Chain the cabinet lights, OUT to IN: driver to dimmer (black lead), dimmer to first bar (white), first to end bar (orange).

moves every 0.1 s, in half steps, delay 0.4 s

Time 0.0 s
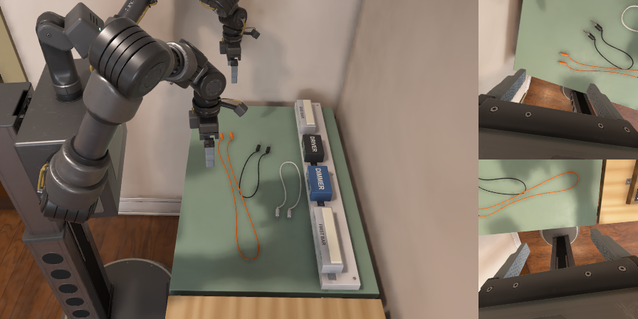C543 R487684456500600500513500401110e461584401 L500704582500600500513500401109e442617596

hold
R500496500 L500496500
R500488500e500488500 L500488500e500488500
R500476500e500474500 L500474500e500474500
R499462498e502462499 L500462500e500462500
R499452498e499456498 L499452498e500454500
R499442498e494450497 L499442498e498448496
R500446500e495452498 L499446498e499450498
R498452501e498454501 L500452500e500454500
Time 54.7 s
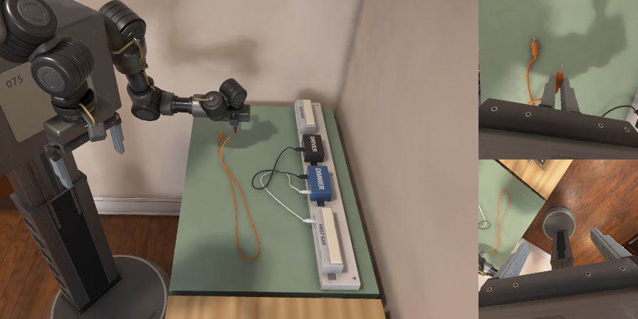C543 R437639393500600500438500422110e380539372 L506753557507597525599495490010e429710543

L538500362494540494500
L537500365494540494500
L537500365494540494500
L537502365494540494500
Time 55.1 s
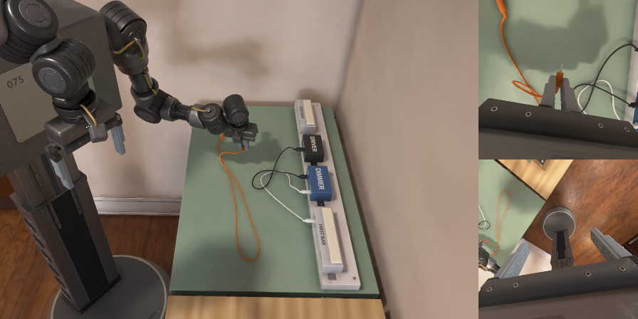C543 R437639392500600500438500422110e380539372 L514753532517596521593491464010e433711540

L535502366494540494500
L535500364493540495500
L535500364493538495500
L535500364494538497500
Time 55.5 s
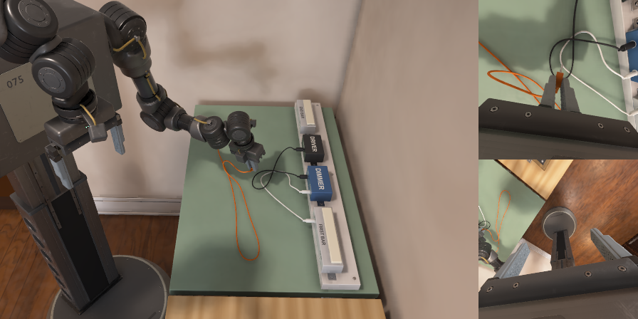C543 R437639392500600500438500422110e380539372 L521753505526596512580486441010e440713532

L535500366494540497500
L535500364494540497500
L532500368493538495500
L531500366491538496500
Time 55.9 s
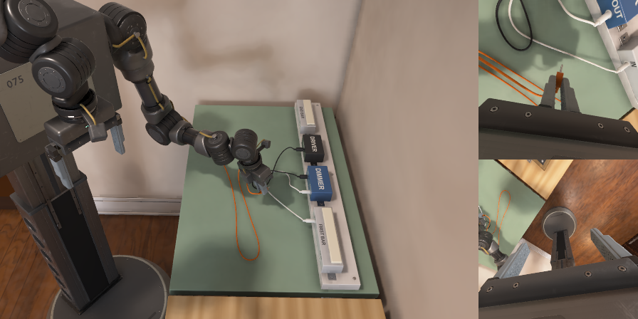C543 R437639392500600500438500422110e380539372 L529753479531595501561481423010e447715516

L532502368492540497500
L538506371493540499500
L547512383493538499500
L557526416493530499500
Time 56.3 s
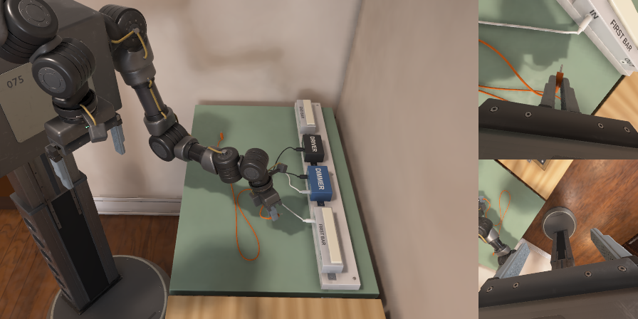C543 R437639392500600500438500422110e380539372 L536754453532594489538477410010e453714496

L566536454495524498500
L561534483497516499500
L553522497497510499500
L531510504
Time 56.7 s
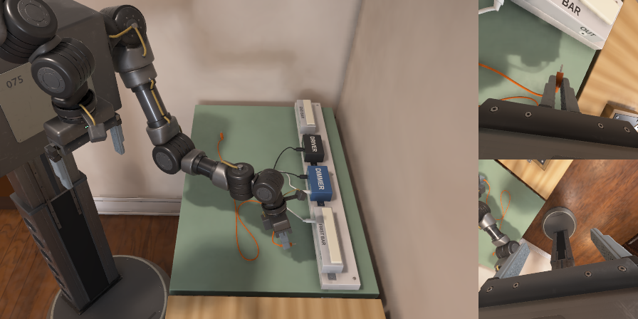C543 R437639392500600500438500422110e380539372 L544755427528593476512472405010e460707477

L514504504
hold
hold
hold
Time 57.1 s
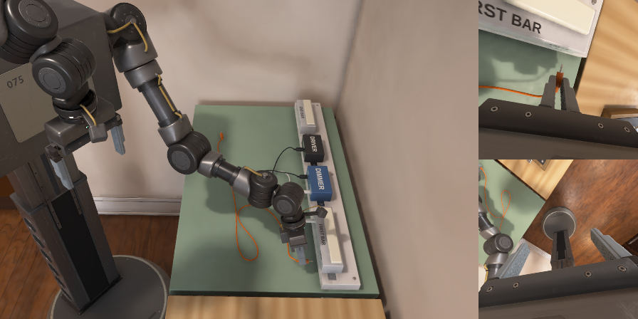C543 R437639392500600500438500422110e380539372 L556761421525592471500470405010e473699470

hold
hold
L499500503
hold
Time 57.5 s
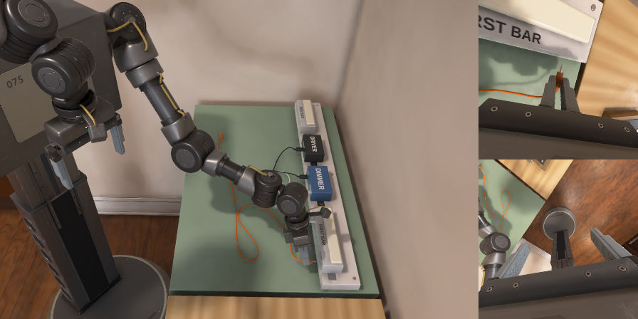C543 R437639392500600500438500422110e380539372 L558761421526592470499469405010e474698470

hold
hold
hold
L502502508
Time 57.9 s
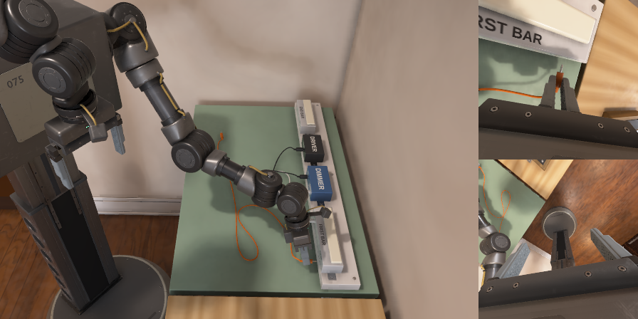C543 R437639392500600500438500422110e380539372 L558761421526592470500469405010e474698470

L505502513
L506502515
L508500511
L513500507
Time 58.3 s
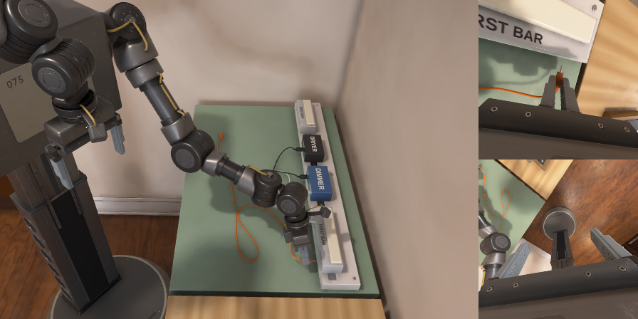C543 R437639392500600500438500422110e380539372 L558761421526592470500469405010e474698470

L519500501
L522500499
L527500499
L528498501
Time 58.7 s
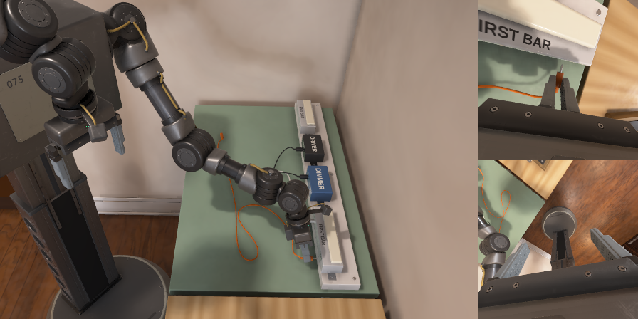C543 R437639392500600500438500422110e380539372 L559762424526592470500469405010e475698472

L531498499
L534498500
L537498501
L530498500
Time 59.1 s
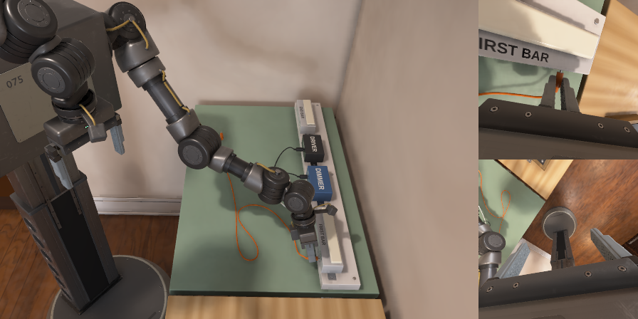C543 R437639392500600500438500422110e380539372 L563762424525592470499469405010e479695471

L530498500
hold
hold
L513500500
